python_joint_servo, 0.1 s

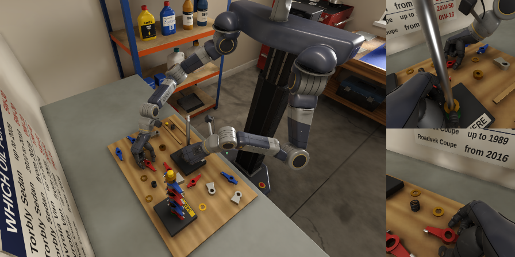R joints 36 52 -78 67 60 -40 28, 618 -83 27, -4 47 -88, 100 10 0, 25, tips 15 19 124, 15 74 126, 7 44 74, -10 40 66, -21 39 60. L joints 46 25 -75 102 35 -63 29, 460 7 65, -12 -46 -88, -97 26 0, 12, tips 18 -27 107, 18 -65 108, 6 -44 67, -10 -42 60, -21 -41 54. Torso joints 586. Base. Camera 792 462 808, -43 -55 -72, -79 61 1
right.servo_j([0.624, 0.906, -1.359, 1.170, 1.047, -0.703, 0.490])
right.gripper.move(0.025)
right.move_thumb(0.015, 0.019, 0.124)
right.move_index(0.015, 0.074, 0.126)
right.move_middle(0.007, 0.044, 0.074)
right.move_ring(-0.010, 0.040, 0.066)
right.move_little(-0.021, 0.039, 0.060)
left.servo_j([0.802, 0.445, -1.301, 1.785, 0.611, -1.103, 0.509])
left.gripper.move(0.012)
left.move_thumb(0.018, -0.027, 0.107)
left.move_index(0.018, -0.065, 0.108)
left.move_middle(0.006, -0.044, 0.067)
left.move_ring(-0.010, -0.042, 0.060)
left.move_little(-0.021, -0.041, 0.054)
torso.move(0.586)
base.move(0.000, 0.000, 0.000)

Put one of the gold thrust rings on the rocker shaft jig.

right.move_thumb(0.015, 0.020, 0.124)
right.move_index(0.015, 0.074, 0.125)
right.move_little(-0.021, 0.039, 0.059)
left.servo_j([0.832, 0.405, -1.323, 1.751, 0.597, -1.064, 0.463])
left.gripper.move(0.000)
left.move_thumb(0.018, -0.029, 0.106)
left.move_index(0.019, -0.061, 0.107)
left.move_ring(-0.010, -0.042, 0.058)
